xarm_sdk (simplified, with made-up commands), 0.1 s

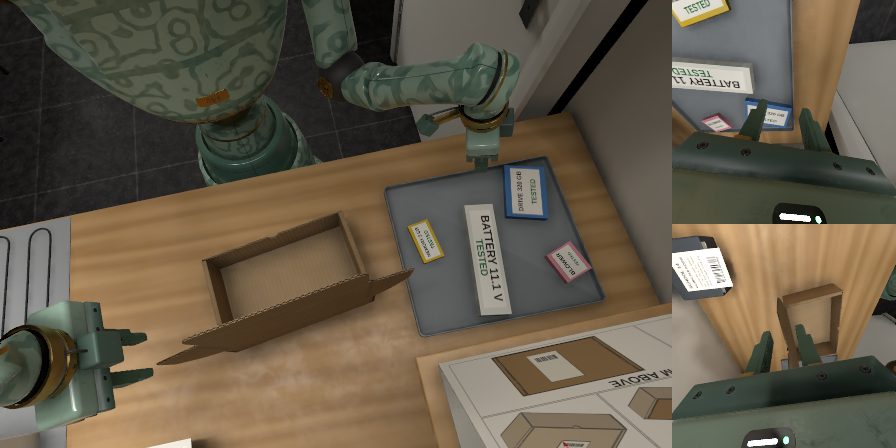R 574 -167 1069, -1 18 -98, -100 2 1, 33. L 418 416 914, 9 22 -97, -89 45 2, 45. Base. Camera 681 84 1578, -33 6 -94, 35 94 -6
right.set_servo_cartesian([573.9, -166.9, 1068.6, 179.2, 10.5, -91.4])
right.set_gripper_position(252)
left.set_servo_cartesian([417.7, 416.3, 914.0, 178.7, 13.8, -117.2])
left.set_gripper_position(350)
base.move(0.0, 0.0, 0.0)

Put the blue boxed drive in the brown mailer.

right.set_servo_cartesian([573.9, -166.8, 1068.6, 179.1, 10.5, -91.5])
left.set_servo_cartesian([425.8, 425.7, 912.6, 178.4, 13.2, -126.8])
left.set_gripper_position(388)
